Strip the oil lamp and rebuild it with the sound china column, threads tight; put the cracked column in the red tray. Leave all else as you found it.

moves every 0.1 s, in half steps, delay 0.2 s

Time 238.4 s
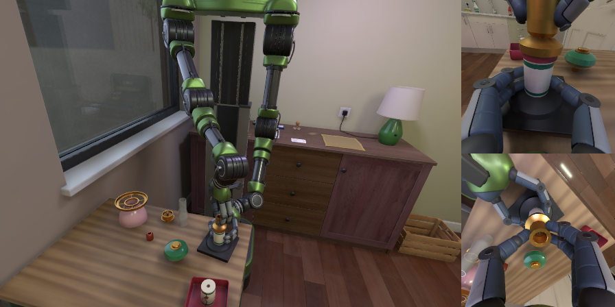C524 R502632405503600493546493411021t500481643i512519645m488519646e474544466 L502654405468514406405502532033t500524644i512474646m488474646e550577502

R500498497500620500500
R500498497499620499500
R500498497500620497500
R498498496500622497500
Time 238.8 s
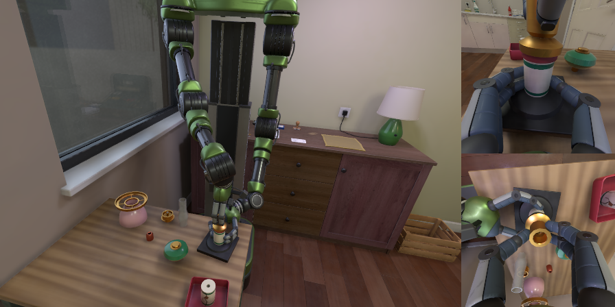C524 R502632405497600493472493404021t500481643i512519645m488519646e469549468 L502654405468514406405502532033t500524644i512474646m488474646e550577502

R498498496499622499500
R498498496499622499500
R497498497497622497500
R497498497497622497500
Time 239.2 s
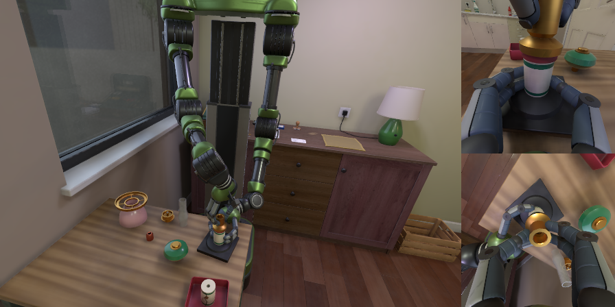C524 R503632405493600497414493450021t500481643i512519645m488519646e463558477 L502654405468514406405502532033t500524644i512474646m488474646e550577502

R497498497497622500500
R497498497497622500500
R496498499497618500500
R496498499496604499500
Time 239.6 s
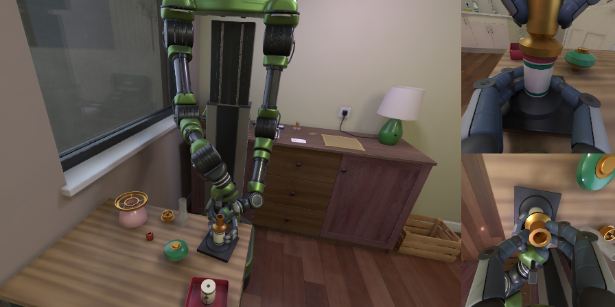C524 R503632404493600504406492533021t500481643i512519645m488519646e460567489 L502654405468514406405502532033t500524644i512474646m488474646e550577502

R496498499497584500500
R497498500497552500500
R497498500497526500500
Rt500531483
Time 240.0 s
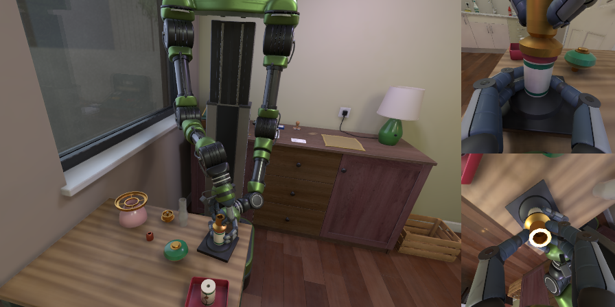C524 R502632404496600507442492581021t500481643i512519645m488519646e460569493 L502654405468514406405502532033t500524644i512474646m488474646e550577502

hold
hold
R500500500500500500500
hold
hold
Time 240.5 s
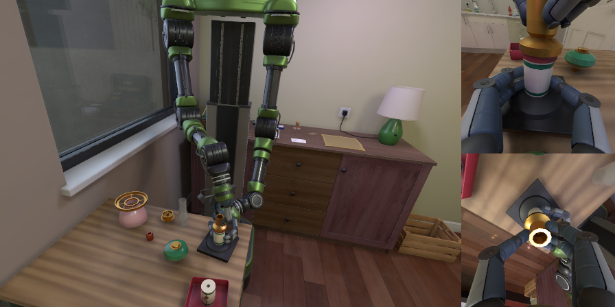C524 R502632404497600507448493585021t500481643i512519645m488519646e461569494 L502654405468514406405502532033t500524644i512474646m488474646e550577502

hold
R499498501497496500500t500527487i500477490m500476490
R499498501497490500500t500512496i500490497m500490497
R499498501497474500500t500499500i500501500m500501500
R499498501499452501500t500498500i500502500m500502500
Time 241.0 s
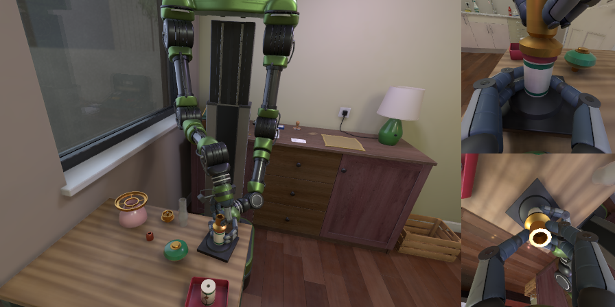C524 R502632404497600507447492585021t500481643i512519645m488519646e461569494 L502654405468514406405502532033t500524644i512474646m488474646e550577502

R499500501499422501500t500498500i500503500m500503500
R500500500499394501500t500498500i500504500m500504500
R500500500499380499500t500495500i500506500m500507500
R500500500500374497500t500493501i500506501
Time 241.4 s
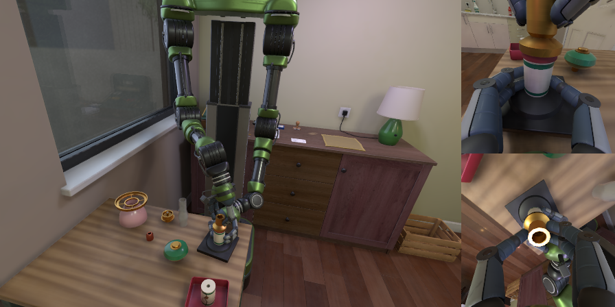C524 R502632404494600505421492561028t500476644i512522645m488522646e460568491 L502654405468514406405502532033t500524644i512474646m488474646e550577502

R500500500500374497500t500495501
R500500500500374500500i500503501m500502501
R500500500500374500500
R499498499501374499500
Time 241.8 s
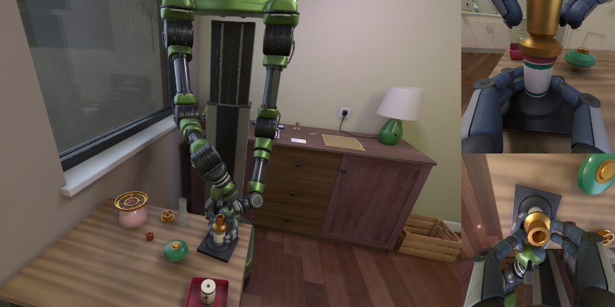C524 R502632405493600499401493488040t500470645i512528646m488528646e461562482 L502654405468514406405502532033t500524644i512474646m488474646e550577502

R499498501501374499500
R499498501501376499500
R499500501501376501500
R497500500501376501500
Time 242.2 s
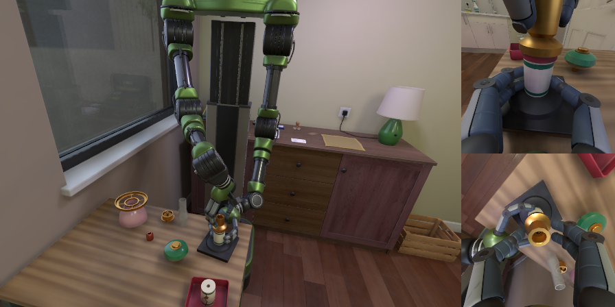C524 R502632405495600494432492427041t500470645i512529647m488528647e465555474 L502654405468514406405502532033t500524644i512474646m488474646e550577502

R497500500501374501500
R497500500500374500500
R499498499500374500500
R499498499501374501500m500501500
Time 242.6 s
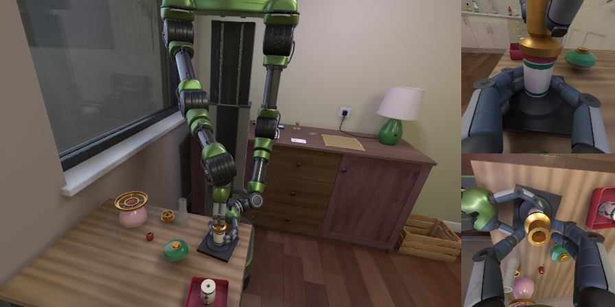C524 R502632405500600492504492400041t500470645i512529647m488528647e471546466 L502654405468514406405502532033t500524644i512474646m488474646e550577502

R499500499501374501500
R497502500501374501500
R497500500500376500500
R499500499499376501500
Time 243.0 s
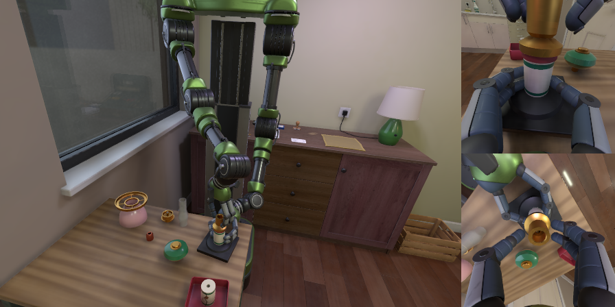C524 R502632404506600495574493433041t500470645i512529647m488529647e476545468 L502654405468514406405502532033t500524644i512474646m488474646e550577502

R499500499499374501500
R497500497499374501500
R499502499500374500500
R499502499500374500500
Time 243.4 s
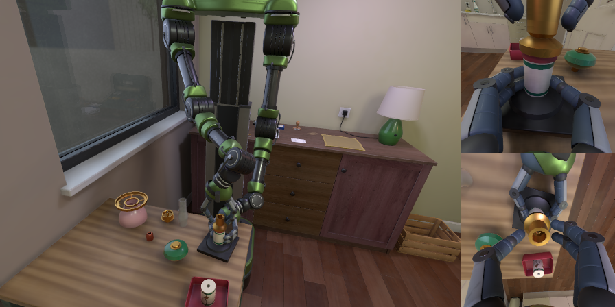C524 R502632404507600501598493516041t500470645i512529647m488529647e473558481 L502654405468514406405502532033t500524644i512474646m488474646e550577502

R499502499500374500500
R499500499499376501500
R501500499499376499500
R501500499499378499500
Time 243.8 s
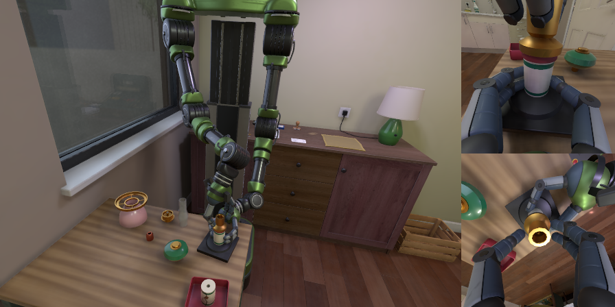C524 R502632404504600507557492581041t500470645i512529647m488529647e467566490 L502654405468514406405502532033t500524644i512474646m488474646e550577502

R500500497499392499500
R500500497497412500500
R499500499497446500500
hold
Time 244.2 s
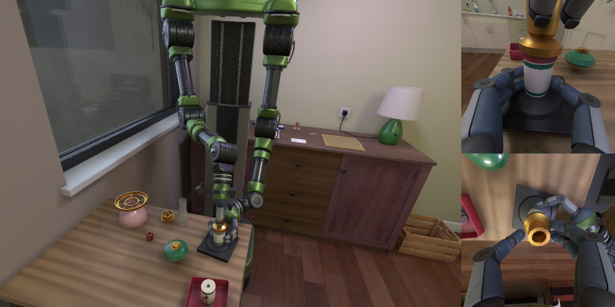C524 R502632404499600507489493599041t500470645i512529647m488529647e462569494 L502654405468514406405502532033t500524644i512474646m488474646e550577502

R499502499
hold
hold
hold
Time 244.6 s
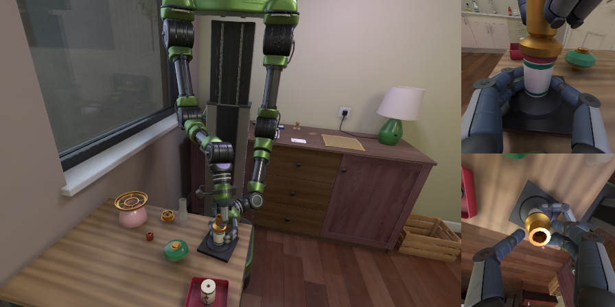C524 R502632404498600506472494596041t500470645i512529647m488529647e461569495 L502654405468514406405502532033t500524644i512474646m488474646e550577502

L500518503
hold
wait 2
Rt500508501i500492500m500491500 L500520503
R499500499501506499500t500511501i500488500m500487500
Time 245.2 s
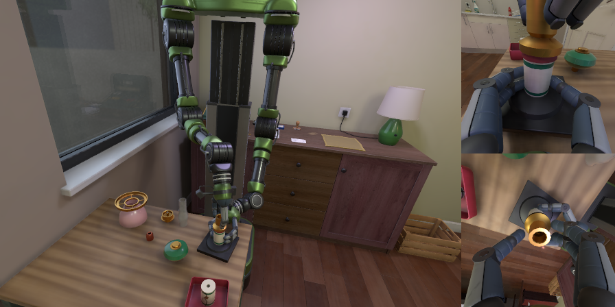C524 R502632404498600506473494596041t500470645i512529647m488529647e461569495 L502654405468513406405502532033t500524644i512474646m488474646e550577502

R499500499501518499500t500512500i500488500m500487500
R497502497501536499500t500505498i500495499m500495498
R497502497501560501500t500517493i500488496m500488495
R496502499501582501500t500529484i500478490m500477489
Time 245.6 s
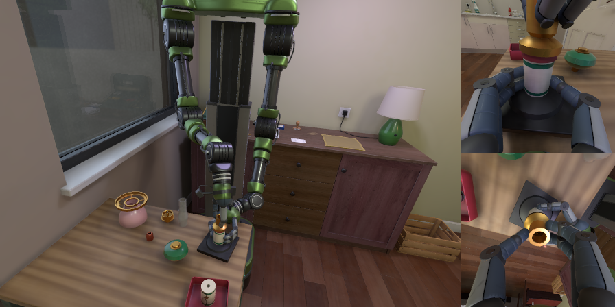C524 R502632404499600507483493598025t500478646i512520647m488520648e462569495 L502654405468513406405502532033t500524644i512474646m488474646e549577501

R496502499501602501500t500536479i500473487m500472487
R497500500500616500500i500473487m500472487
R497500500500624500500t500535480i500472487m500471487
R496500502499628501500m500471486
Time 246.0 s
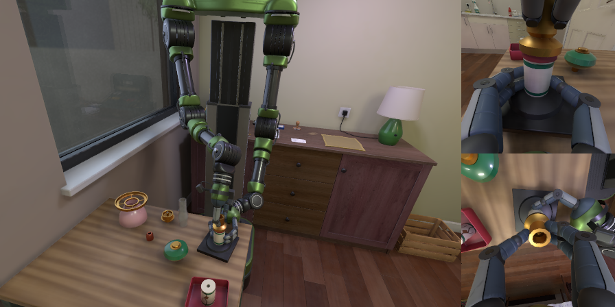C524 R502632404503600507531492595021t500480644i512519646m488519646e465567493 L502654405468513406405502532033t500524644i512474646m488474646e550577502

R499498501501628501500
R499500501501626501500
R499500501501626501500
R499498501500626500500
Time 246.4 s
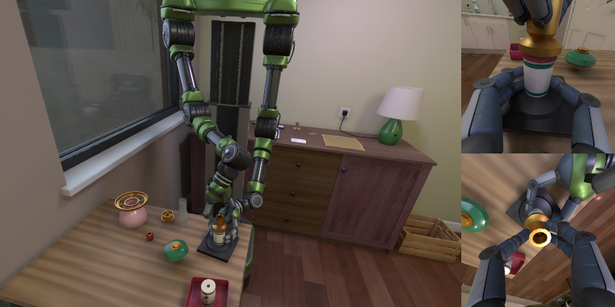C524 R501632404507600503590492543021t500481644i512518646m488519646e471562485 L502654405468513406405502532033t500524644i512474646m488474646e549577502

R499498501500626500500
R500498500501626501500
R500498500501626501500
R500498500501626501500
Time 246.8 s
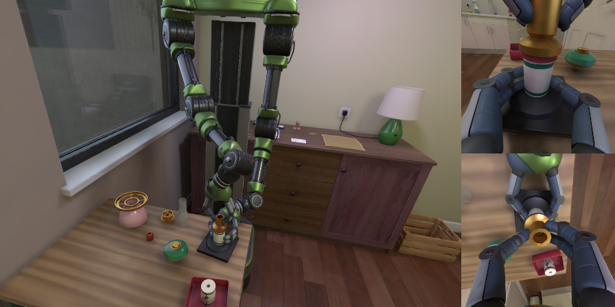C524 R502632405507600496590492457021t500481644i512519646m488519646e475550472 L502654405468513406405502532033t500524644i512474646m488474646e549577502

R500498500500626500500
R500498500501624499500
R500498500501614499500
R499498499501600499500i500471486
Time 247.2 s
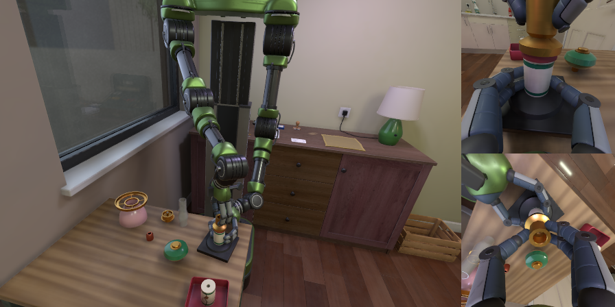C524 R502632405502600492533492406021t500481644i512519646m488519646e474544466 L502654405468513406405502532033t500524644i512474646m488474646e550577502

R499498499501592499500
R499498499500588500500
R499498499500588500500
R499500499500588500500
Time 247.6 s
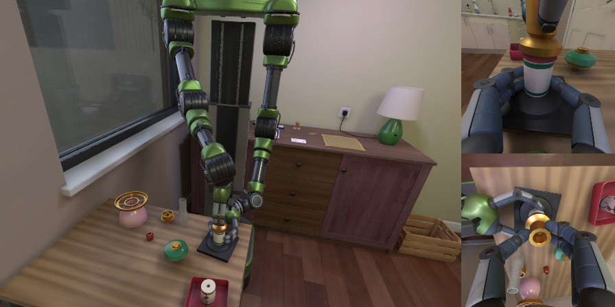C524 R502632405498600493472493404021t500481644i512519646m488519646e469549468 L502654405468513406405502532033t500524644i512474646m488474646e550577502

R499500499500588500500
R499498499499588499500
R499498499499588499500
R499498499499588499500
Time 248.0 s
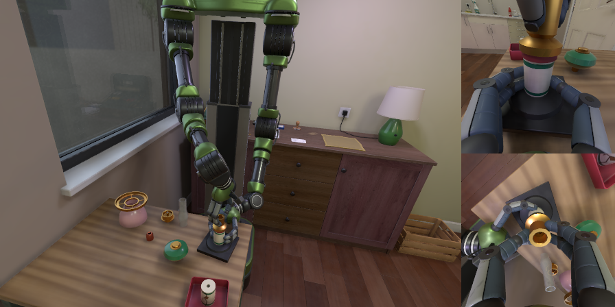C524 R502632405494600495426492433021t500481644i512519646m488519646e465556474 L502654405468513406405502532033t500524644i512474646m488474646e550577502

R497498497500588500500
R497498497500588500500
R497498497499588499500 L500518503
R497498497499588499500
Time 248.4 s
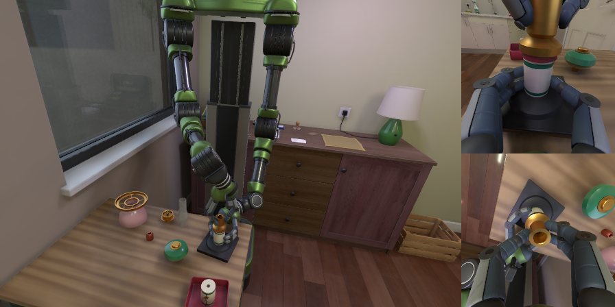C524 R503632404493600500402493482021t500481644i512519646m488519646e461562482 L502654405468513406405502532033t500524644i512474646m488474646e550577502

R497498497497588500500
R497498497499588501500
R497498497497588500500
R496498499497588500500
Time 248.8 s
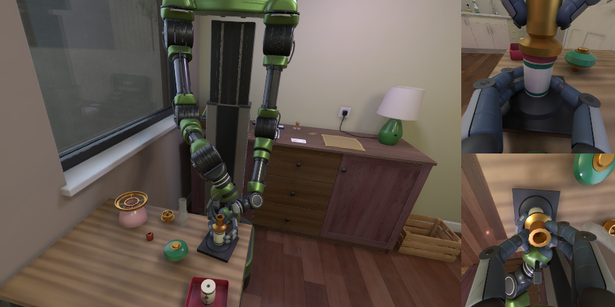C524 R502632404493600503405493530021t500480644i512518646m488519646e460566487 L502654405468513406405502532033t500524644i512474646m488474646e550577502

R496498499497584500500
R496498499499576501500
R499498499499552501500
hold
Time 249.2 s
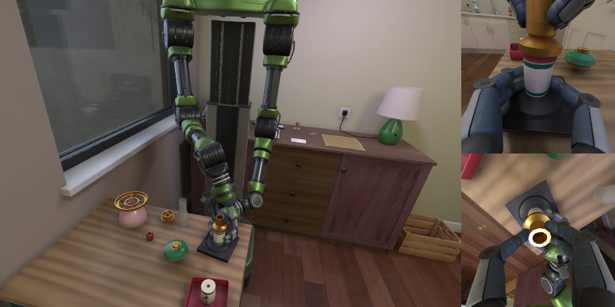C524 R502633404496600506434493575021t500480644i512518646m488519646e460568493 L502654405468513406405502532033t500524644i512474646m488474646e550577502

Rt500534481i500471485
hold
hold
R499500499500500500500
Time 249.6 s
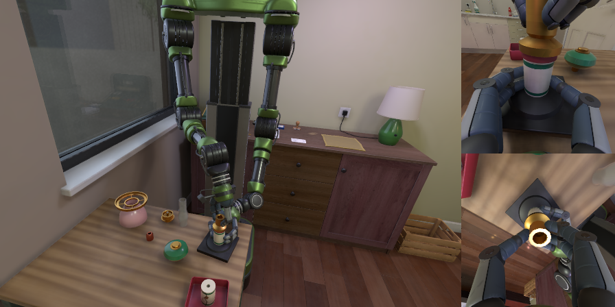C524 R502633404497600507447493585021t500480644i512518646m488519646e460569494 L502654405468513406405502532033t500524644i512474646m488474646e550577502

hold
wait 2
R500500500499498501500t500522491i500481493m500481493
R500498500497492503500t500504499i500497499m500497499
R500498500497474503500t500499500i500501500m500501500
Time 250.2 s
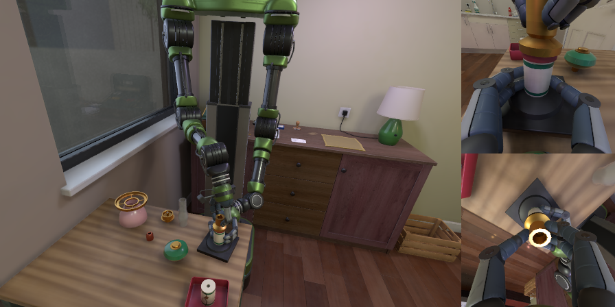C524 R502633404497600507447492585021t500480644i512518646m488519646e460569493 L502654405468513406405502532033t500524644i512474646m488474646e550577502

R500500500500452503500t500498500i500502500m500502500
R500500500500422503500t500497500i500503500m500503500
R500500500502396504500t500495500i500507500m500507500
R500500500502380504500t500493500i500508500m500508500
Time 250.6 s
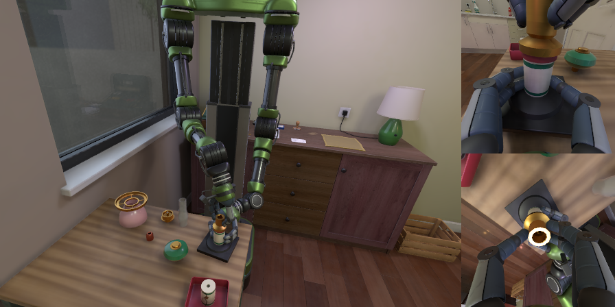C524 R502632404494600506427492568028t500476645i512522646m488521646e460568492 L502654405468513406405502532033t500524644i512474646m488474646e550577502

R500500500502376504500i500506500m500506500
R499502499500374503500t500497500 L502520504
R500500500500374503500
R500500500500374503500
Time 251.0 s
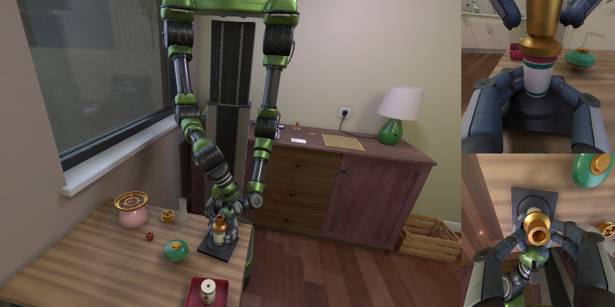C524 R502632405488599499401488498041t500470645i512529647m488528646e462564485 L502654405468513406405502532033t500524644i512474646m488474646e550577502

R499500501500376503500
R499500501499376504500
R497500500497376503500
R497500500497376503500
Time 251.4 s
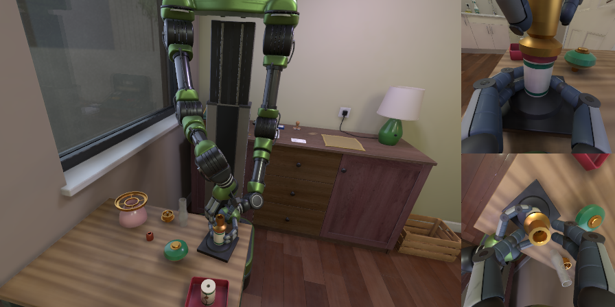C524 R502632405490599491425486435041t500470645i512529647m488529646e464559478 L502654405468513406405502532033t500524644i512474646m488474646e549577502

R496502502499376501500
R497500500497376500500
R496502499497376500500
R496500499496376499500
